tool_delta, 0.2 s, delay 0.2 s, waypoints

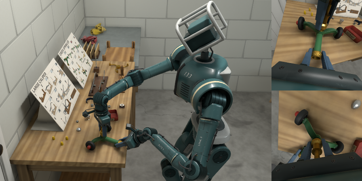R -168 1044 1341, 1 100 1, -48 0 88, 34. L -78 1086 1300, -75 57 34, 42 0 91, 31. Base. Camera 1111, 0 51 86, 100 -1 0

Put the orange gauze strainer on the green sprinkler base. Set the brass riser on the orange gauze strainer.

R500500505501500500492 L501499500500499500489 B500500500
